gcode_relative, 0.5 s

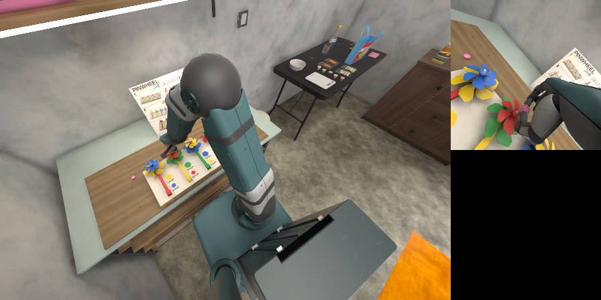R 507 167 106, 1 0 -100, 95 32 1, 5, tips 18 32 106, 19 61 108, 7 44 66. Base. Camera 0 138 752, 48 -27 -84, -49 -87 0

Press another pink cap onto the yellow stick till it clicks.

G91 G1 X-3.9 Y1.5 Z-0.7 A0.0 B0.0 C0.2 S0.0
M100 (thumb) 0.4 1.4 -0.3
M100 (index) 0.4 -1.6 -0.6
